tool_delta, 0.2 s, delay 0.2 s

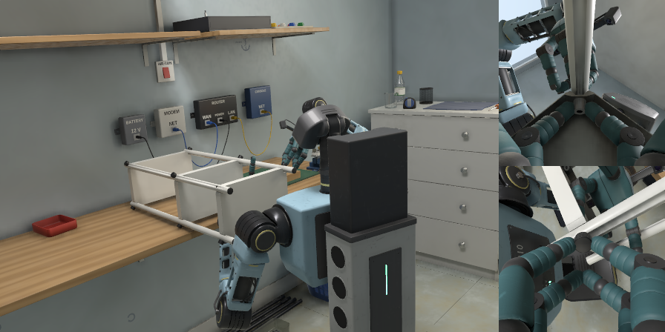R 108 364 1502, -46 75 -47, -30 37 88, 11, tips 18 -12 130, 19 15 131, -19 7 128, -19 -5 127. L 54 386 1495, 72 -68 14, -55 -68 -49, 112, tips 19 92 115, 19 -92 115, -19 -14 131, -19 10 131. Base. Camera 1346, -2 23 97, 100 8 0

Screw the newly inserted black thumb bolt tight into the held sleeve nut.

R510485499510499627489t500515493i500477489m500487493r500513493 L500500500i500500500m500512496r500488494 B500500500
